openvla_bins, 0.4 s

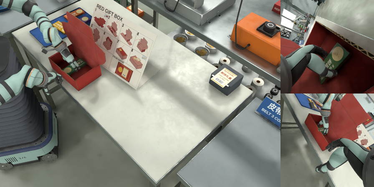R -396 -28 1229, 1 62 78, 46 -70 55, 63, tips 12 1 105, 18 76 106, 4 77 105. L -363 -147 1465, 16 49 86, -71 -54 44, 50, tips 13 -7 105, 18 -69 105, 4 -70 105. Base. Camera 1870, -1 -62 -78

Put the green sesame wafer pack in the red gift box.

128 128 128 128 128 128 200 128 128 128 128 128 128 128 128 128 128 129 129 128 128 128 114 128 135 129 128 125 129 128 125 128 128 128 128
